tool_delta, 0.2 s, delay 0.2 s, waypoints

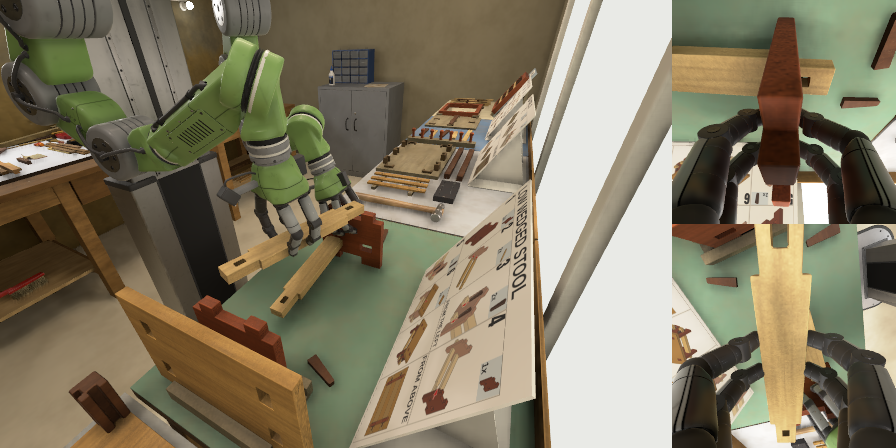R -89 289 434, 7 99 8, -69 -1 73, 37, tips 19 -27 145, 18 26 146, -18 26 146, -18 -27 146. L 19 388 618, 37 91 -20, 49 -1 87, 11, tips 19 12 146, 18 -14 146, -18 -14 145, -18 13 145. Base. Camera 485, -2 52 85, 100 4 0

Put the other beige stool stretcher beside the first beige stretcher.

R459448505502499507485t500532486i500455476m500455475r500545476 L500500501500500500489t500471483i500544469m500542471r500460473
